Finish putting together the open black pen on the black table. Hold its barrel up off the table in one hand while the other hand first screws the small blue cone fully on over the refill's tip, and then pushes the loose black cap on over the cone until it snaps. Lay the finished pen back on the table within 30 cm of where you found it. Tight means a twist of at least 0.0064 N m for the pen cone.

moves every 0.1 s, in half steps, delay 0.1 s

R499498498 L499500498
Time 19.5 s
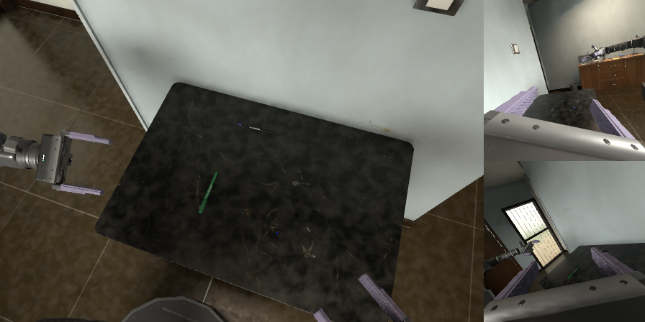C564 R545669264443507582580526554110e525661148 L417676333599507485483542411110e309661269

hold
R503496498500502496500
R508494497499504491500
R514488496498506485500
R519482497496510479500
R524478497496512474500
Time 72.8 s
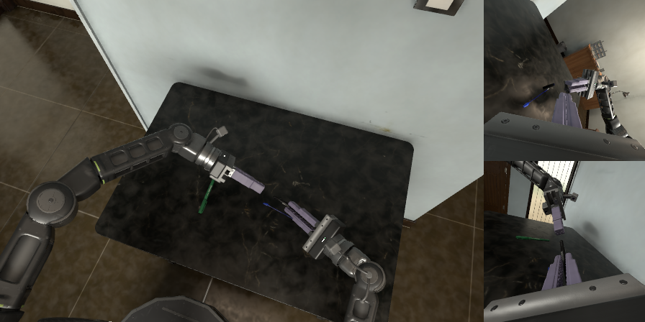C564 R528726326435523573554447565009e536714200 L510721335582539458498430429006e394674307

L504526495528518499500
L506528494531520500503
L506528494532520498500
L506528494531520500500
L505528497531518500500
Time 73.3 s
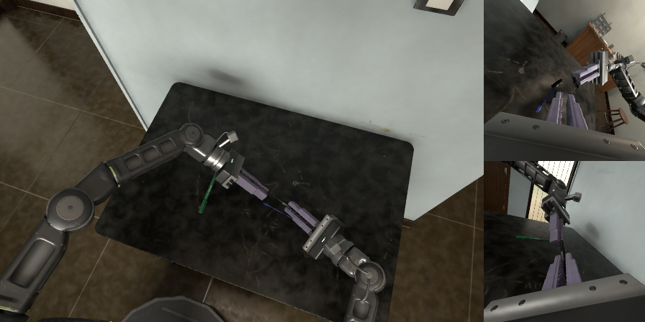C564 R528726326435523573554447565009e536714200 L512729334574551456482453414011e404676304

L507528496531518500505
L505528497531520500500
L505528497531520500503
L505528497531520500500
L505526497531520500500
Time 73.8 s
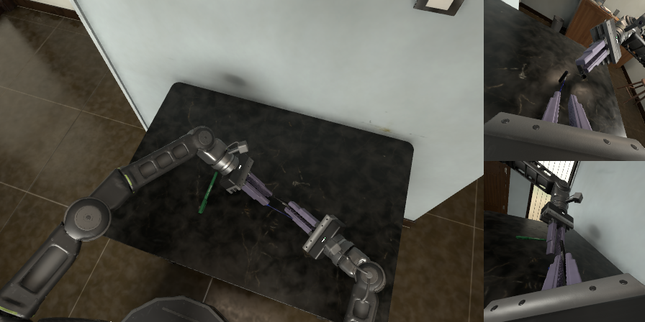C564 R528726325435523573554447565009e536714200 L515738334567563459464479409019e413679300

L507526496529518498500
L505524497527516497500
L503516498521512499500
L501510497514508500500
hold
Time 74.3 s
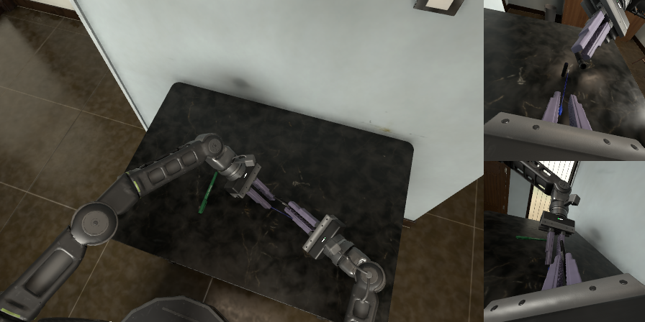C564 R528726325435523573554447565009e536714200 L517744333562570465451499413019e415678299

L497500499
hold
hold
L500502496500500500497
L503508493500500500496
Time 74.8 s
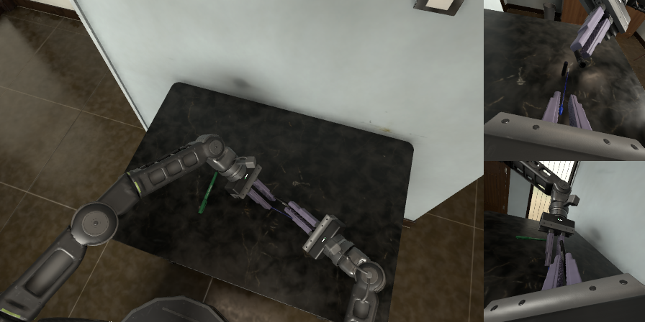C564 R528726325435523573554447565009e536714200 L517745333562571465451500413019e415679299

L509514492
L511518491500502500500
L508516490
L506514491e524522475
L501508494e515514483
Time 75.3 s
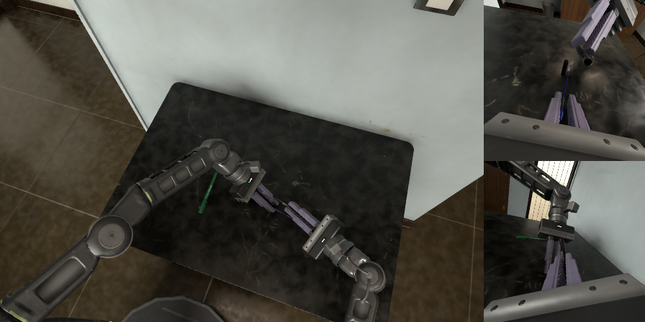C564 R528726325435523573554447565009e536715200 L520750331561571465451499413015e423686292

L500504496e505506492
Le500504496
hold
hold
L496498498500500500496
hold
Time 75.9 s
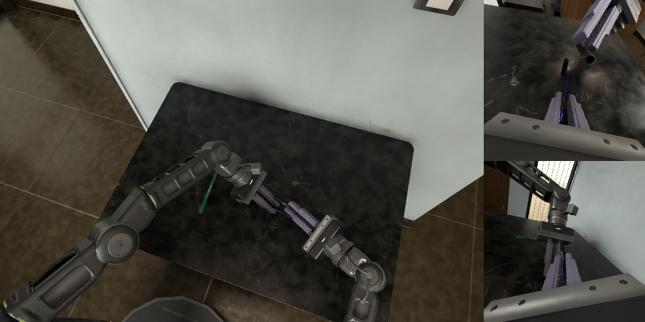C564 R528726325435523573554447565009e536715200 L520750331561571465451500413015e424687291

hold
L496498498500500500497
L496498498500500500497
hold
L498496497500500500497
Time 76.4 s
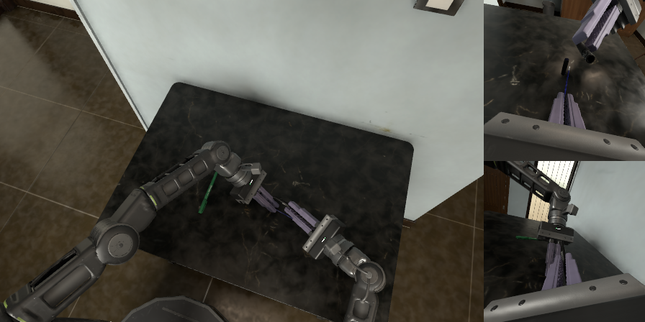C564 R528726325435523573554447565009e536715200 L520751331561571465451500413006e424687291

hold
hold
L496492498e492490505
L496486498e486482511
L494476502504500502506e482474521
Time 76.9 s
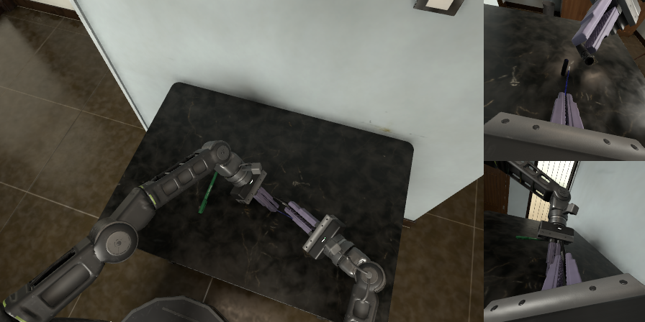C564 R528726326435523573554447565009e536715200 L520749331561571465451500413002e423685293

L489472502504500507500
L483468506506500510500
L478470507509500513500
L480474506507500515500
L487480501504500510500
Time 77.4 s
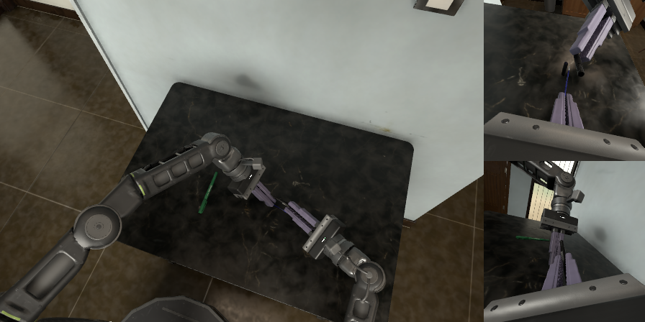C564 R528726325435523573554447565009e536714200 L517742333554578469451500413002e419675296

L492490498
L494494499501500502500
hold
hold
hold
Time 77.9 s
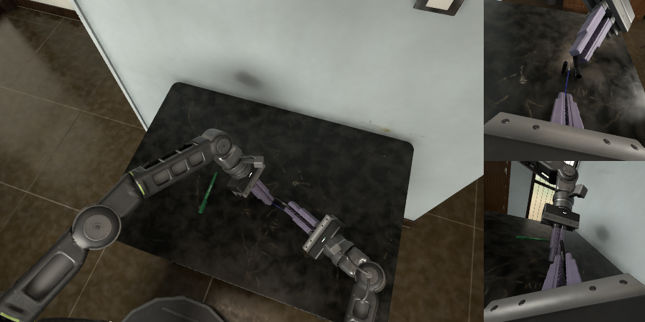C564 R528726326435523573554447565009e536714200 L516741334552580470451499413002e419673296

hold
hold
L498500497
hold
hold
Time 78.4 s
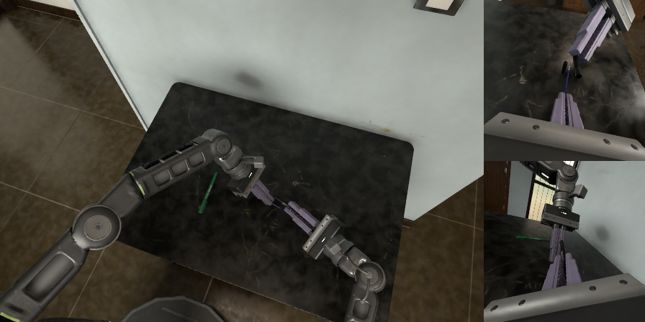C564 R528726325435523573554447565009e536714200 L516741333552580470451499413002e419674296

L496496498
hold
L493492500503500498500
L487486501509502499500
L473474506516502499500
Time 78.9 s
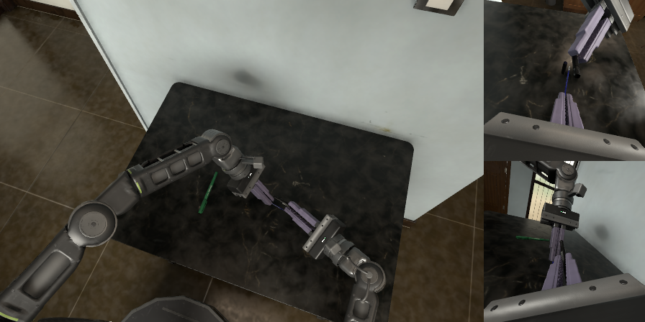C564 R528726326435523573554447565009e536714200 L515739334552581473450503413002e415669299

L463460509524502497500
L452450514529502498500
L448446512532504498500
L448446512534504497500
L449446513534504497500
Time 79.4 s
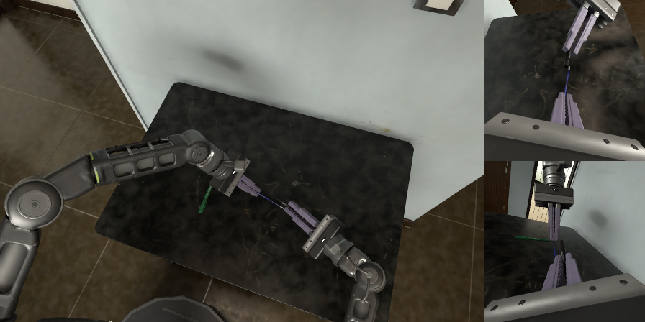C564 R528726325435523573554447565009e536714200 L503726338554584495449529419002e395644301

L454446510532504498500
L465448505531506500500
L481452503529506501500
L494456499528506499500
L500466496522506500500
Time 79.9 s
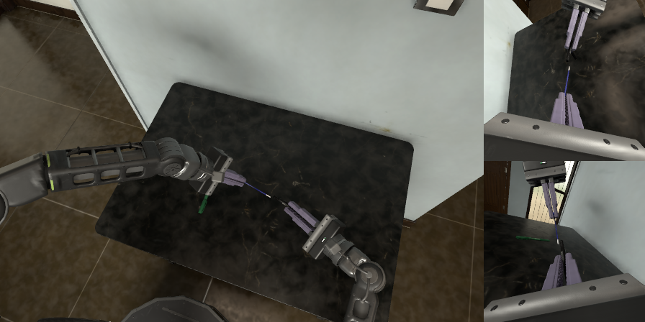C564 R528726325435523573554447565009e536714200 L496713340556581517446552434002e387626292

L500476496514504500500
L499486498509502499500
L499494498
hold
hold
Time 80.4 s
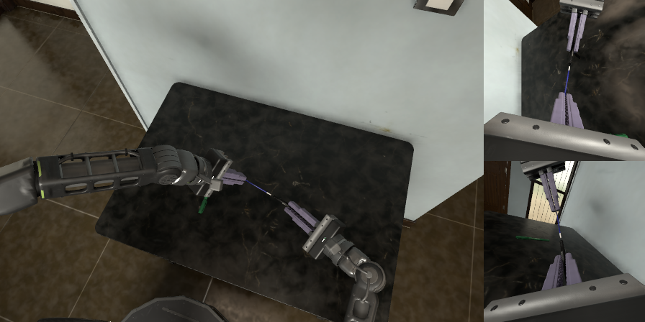C564 R528726326435523573554447565009e536714200 L496710339556580522444556439002e387623289

hold
L499498498
L502500496
L504502495
L507504496
L507504496
L506504494
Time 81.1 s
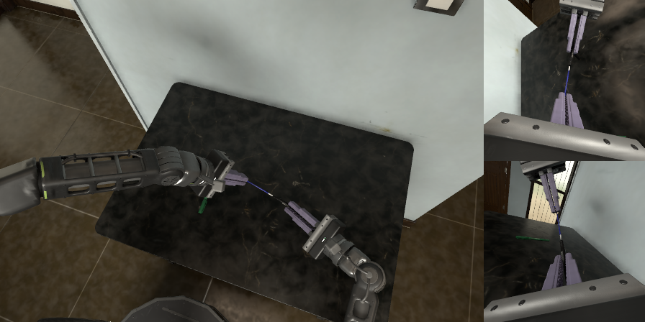C564 R528726325435523573554447565009e536714200 L498710338556580522444556439002e389623290

L504502495
L502500496
L501498497
hold
hold
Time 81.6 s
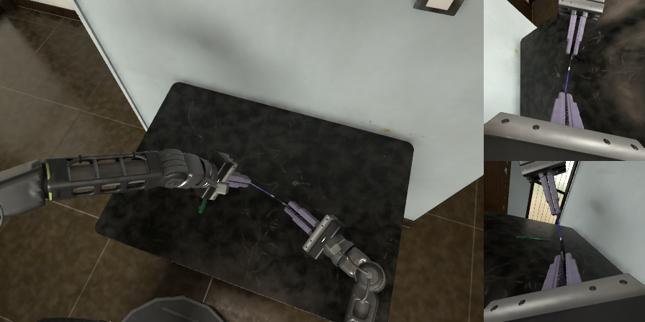C564 R528726325435523573554447565009e536714200 L499711338556580522444556439002e390623289

hold
hold
hold
L498498501
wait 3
L502500496
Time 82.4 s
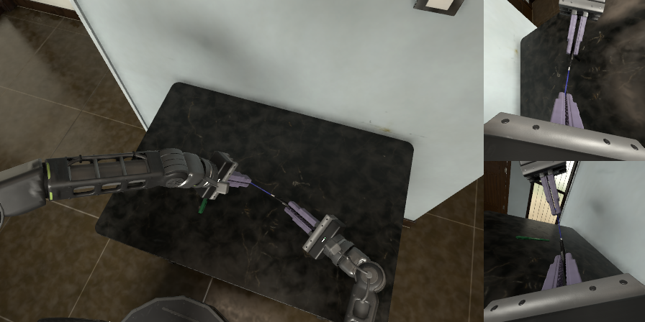C564 R528726325435523573554447565009e536714200 L499711338556580522444556439002e390624290

L506502494
L512506492
L518508491
L521510489
L521510489
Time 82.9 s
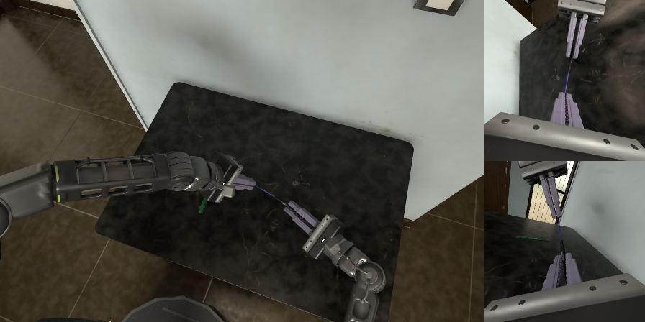C564 R528726325435523573554447565009e536714200 L504714336556580522444556439002e395625289

L523508488
L523510488
L520510487
L520510487
L523510488
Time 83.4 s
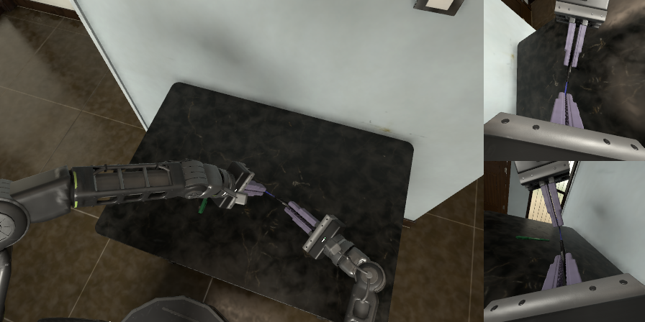C564 R528726325435523573554447565009e536714200 L511717333556580522444556439002e401627288

L521510489
L521510489
L520508490
L513506491e514510500
L507502496e508508502
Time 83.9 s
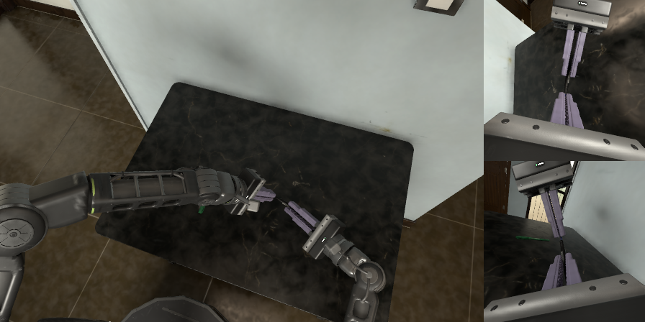C564 R528726325435523573554447565009e536714200 L517720330556580522444556439002e407629287

L502500496e504506502
hold
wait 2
L497498499500500500520
hold
hold
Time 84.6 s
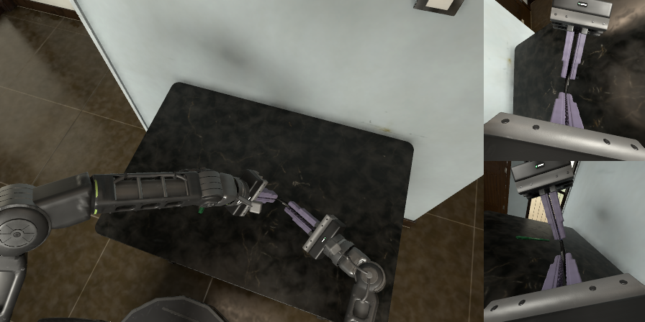C564 R528726325435523573554447565009e536714200 L517720330556580522444556439003e407630288

hold
hold
hold
L494494499500500500503
L487488499
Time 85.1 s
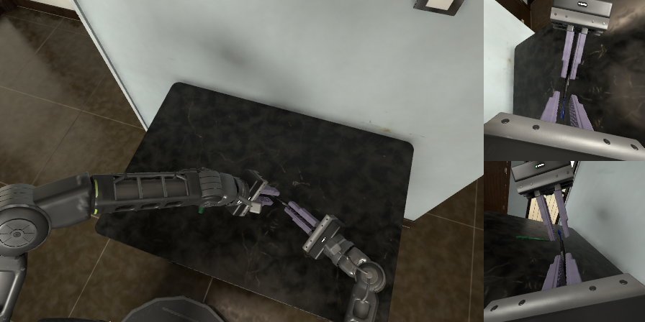C564 R528726325435523573554447565009e536714200 L517720330556580522444556439025e407629288

L479482501
L473476503496500498500
L472480501490500495500
L478488502482500490500
L485496502475502487500
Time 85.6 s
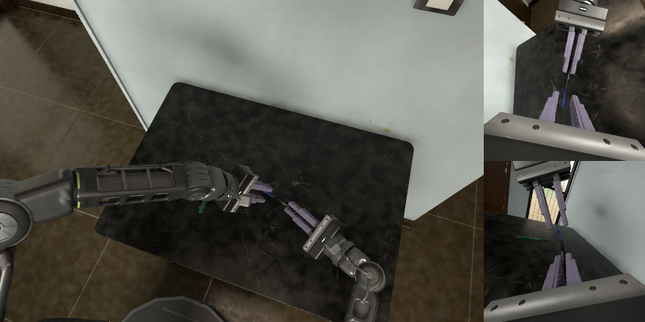C564 R528726325435523573554447565009e536714200 L511715331559579516447553435025e398629291

L490498504471502485500
L492500505469500484500
L492500505469502484500
L492498505469502484500
L492498505469500484500
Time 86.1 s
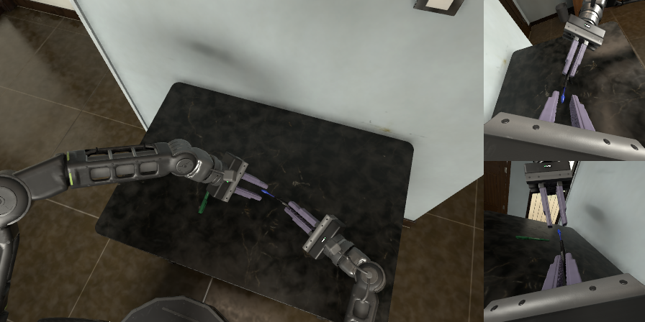C564 R528726326435523573554447565009e536714200 L509716332570571493452539421025e387644303

L492500505470500483500
L492500505470502483500
L492498505470502483500
L492496505469500484500
L492496505470500486500
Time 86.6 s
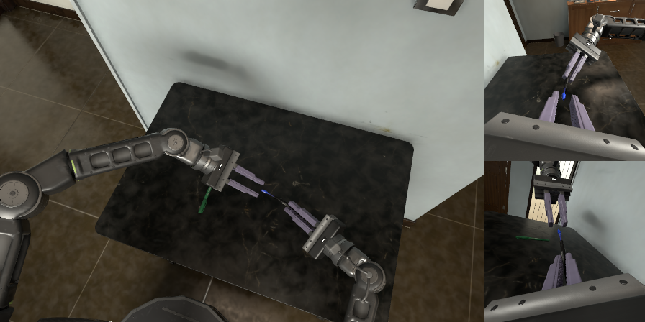C564 R528726326435523573554447565009e536714200 L507716334579555474457521412025e383660308

L492498505471502485500
L492498505477500486500
L492498503485500491500
L497496499473492503500e504520500
L497500499445474521500
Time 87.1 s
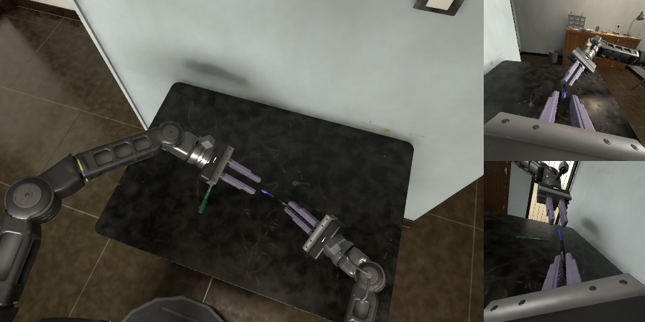C564 R528726325435523573554447565009e536714200 L506715336584541464460502408025e383671309

L497500499425464531500
L499498498420462534500
L499496498420462534500
L497496499420460534500
L496498498420460534500e506488498
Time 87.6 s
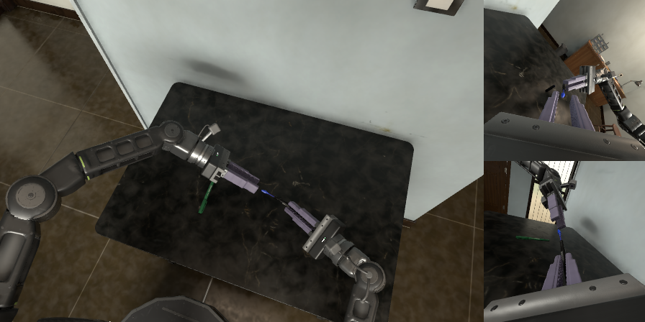C564 R528726325435523573554447565009e536714200 L506715336584541464504430429025e386665308

L497498499422462533500
L499498498439470527500
L499498498473486513500
L497498499494498502500
hold
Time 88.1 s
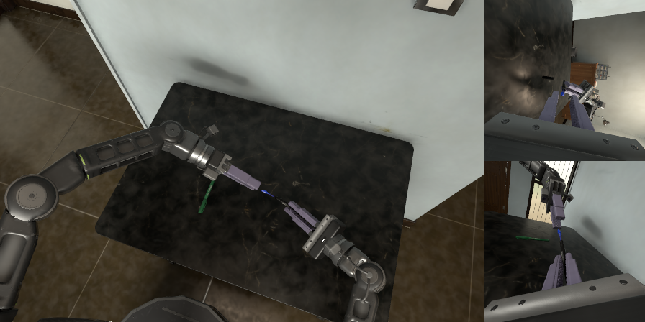C564 R528726325435523573554447565009e536714200 L506716336584541464530410468025e387663308

hold
L505504492500500500496
L512508490
L521512489
L523514488502498499500
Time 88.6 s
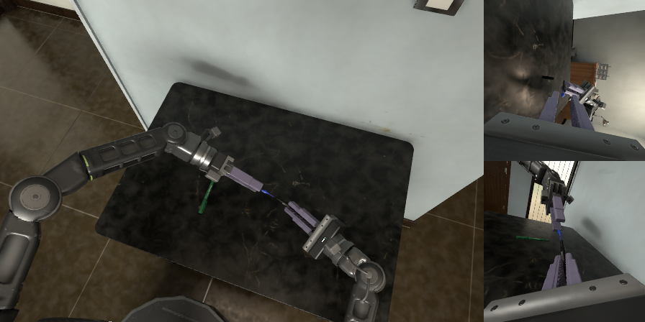C564 R528726325435523573554447565009e536715200 L509717334584541463530410468021e389665308

L517510489
L508502495
L503500498
hold
hold
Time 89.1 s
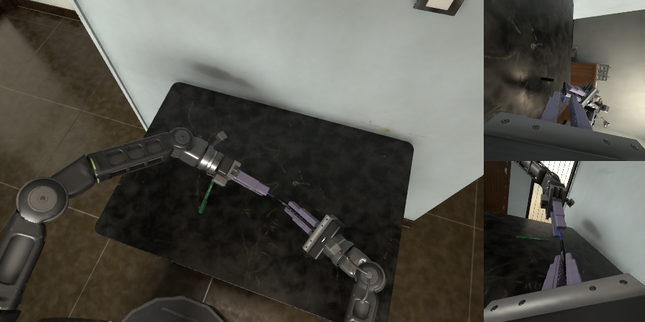C564 R528726325435523573554447565009e536715200 L512719333584541464530410468021e391666308

L496498498500500500496
hold
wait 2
L499498498500500500496
hold
L497498499500500500497
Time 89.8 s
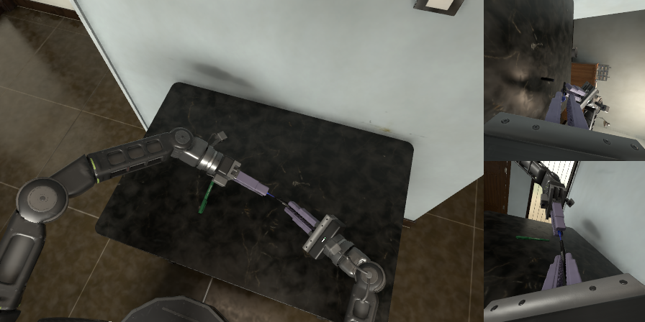C564 R528726325435523573554447565009e536715200 L512719333584541464530410468013e391665308

hold
L497498499500500500497
hold
hold
L499498498502500499497
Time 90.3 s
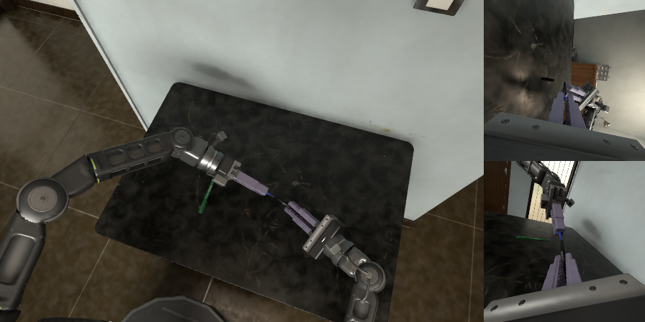C564 R528726325435523573554447565009e536715200 L512719333584541464530410468007e391665308

L501498497
L502500496500500500500
L507502493
L512504492
L513504491
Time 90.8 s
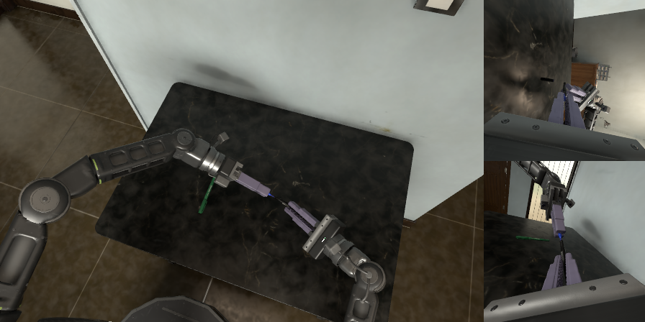C564 R528726325435523573554447565009e536715200 L514720332584541464530410468007e393666307

L510502494
L505500497
L501500497
hold
hold
hold
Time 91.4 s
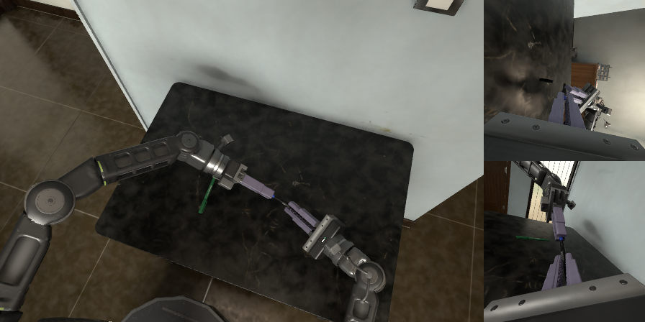C564 R528726325435523573554447565009e536714200 L516721331584541464530410468006e394667307

L499498498
L501500497
hold
L501500497
L501500497499500498500
hold
R496496500501498502500
L501498497
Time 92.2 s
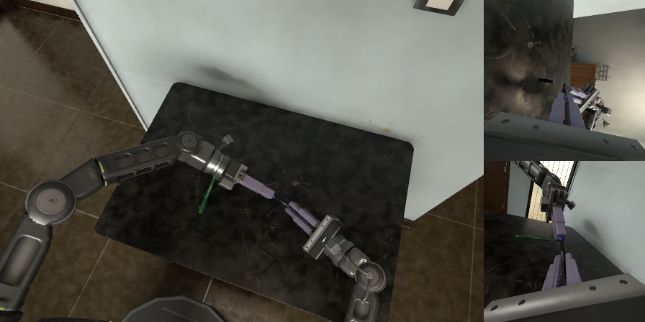C564 R529726325435524573554447565009e536714200 L517721331584540464529410468006e395668307

hold
L499498498506504498500
L498500497538518485500
L500500496572534468500
L501500497588542463500e492526503
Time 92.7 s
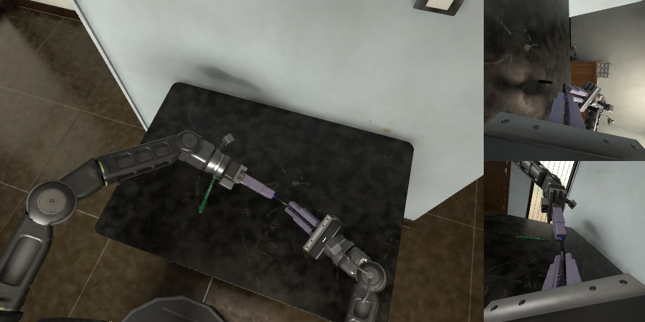C564 R529726325435523572554447565009e536714200 L517721331584541464518416448006e394669307

L501500497590544462500
L499500498591544461500
L498500497591544461500
L498500497591544461500
L501500497590544462500
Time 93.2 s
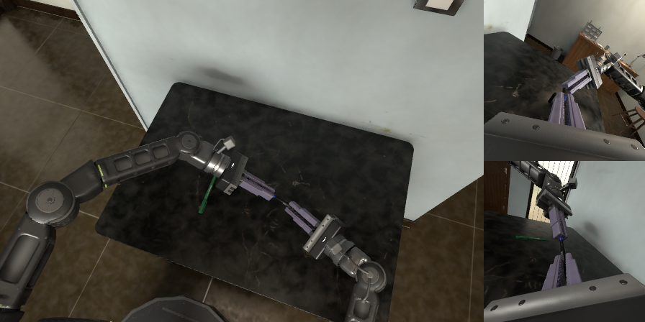C564 R529726326435523572554447565009e536714200 L517721331584541464466488407006e392674308

L501500497590544462500e499528498
R494496499 L499500498590544459500
L499500498590544459500
L499500498590542462500
L501500497590542462500
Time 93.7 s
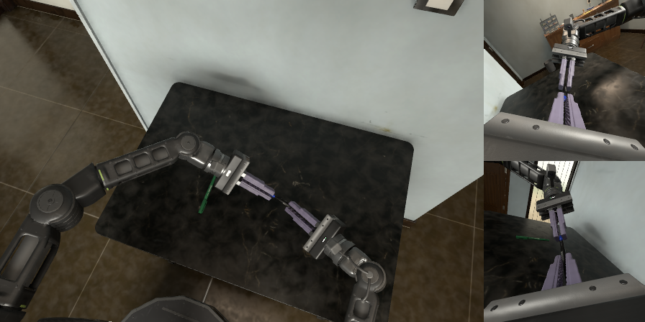C564 R529726326435523573554447565009e536714200 L517721331584541464446571455006e391680308

L501500497591544461500
L499500498591544461500e502528496
L499498498590542462500
L499500498590542462500
L501500497591544461500
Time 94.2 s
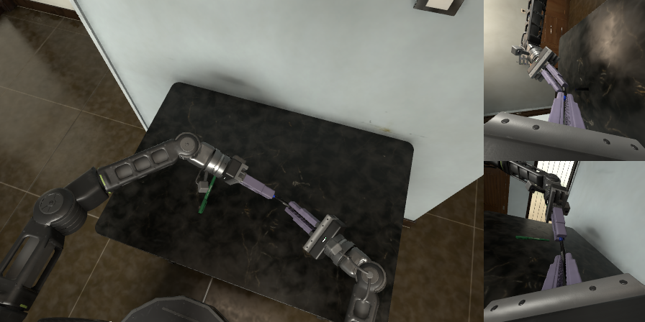C564 R528726326435523573554447565009e536714200 L517721331584541464478586546006e390686307

L501500497591544461500
L501498497590544462500
L499498498590544462500e505522492
L499500498591542461500
L499500498590542459500
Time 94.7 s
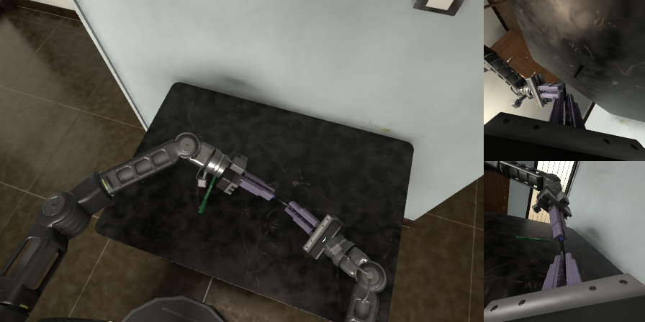C564 R528726325435523572554447565009e536714200 L517721331584541464531518593006e390691306

L501498497590544462500
L501500497590544462500
L500500496590544462500e509520492
L499500498590542462500
L501498497583540463500
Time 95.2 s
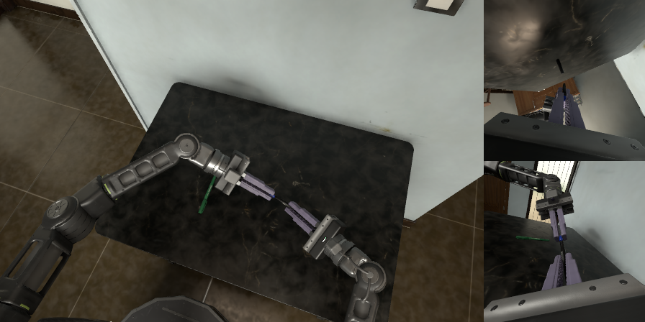C564 R528726325435523572554447565009e536714200 L517721331584541464554433550006e391695305

L501498497552524477500
L500498496518508491500
hold
hold
L501500497498500501508
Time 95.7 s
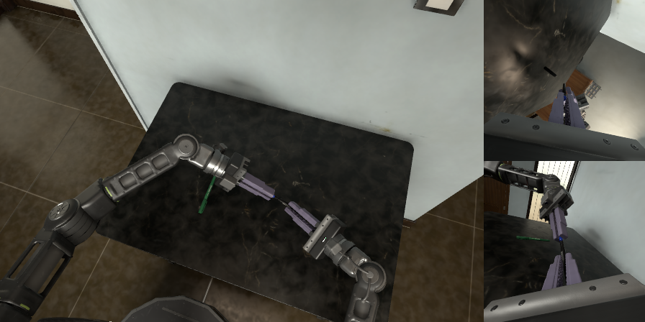C564 R528726325435523572554447565009e536714200 L517721331584540464548414517006e391696305

hold
hold
hold
hold
hold
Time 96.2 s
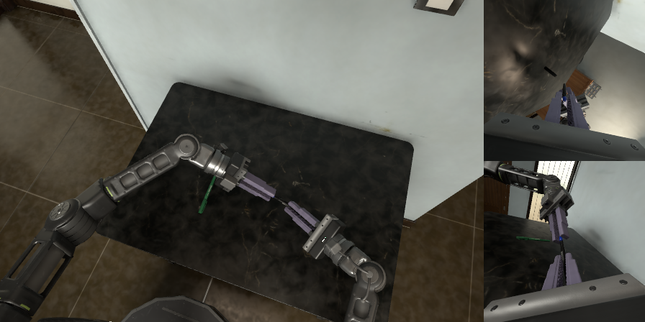C564 R528726326435523572554447565009e536714200 L517721331584541464549415518014e392696304

L497496499492496503500
L497496499461480518500
L497498499428466532500
L496498498414458536500e498492504
L498498497410456538500
